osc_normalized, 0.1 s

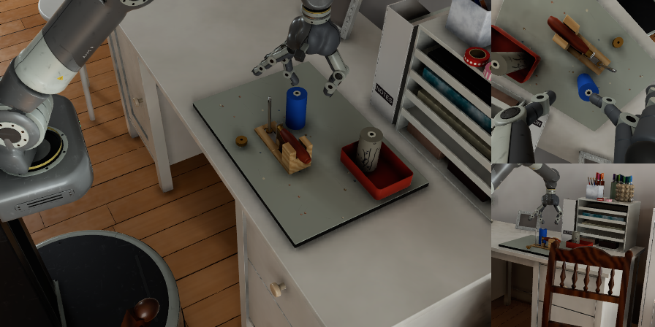R 691 -31 171, 0 -1 -100, -66 75 -1, 62, tips 0 -44 176, 30 125 157, 0 41 178, -30 123 159. Base. Camera 179 -978 1051, 23 64 -73, 93 -36 -2

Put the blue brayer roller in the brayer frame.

[-0.029, 0.053, -0.005, -0.002, 0.001, 0.022, 0.19, 0.000, 0.000, 0.000, 0.000, 0.000, 0.000, 0.000, 0.000, 0.000, 0.000, 0.000, 0.000, 0.000, 0.000, 0.000]
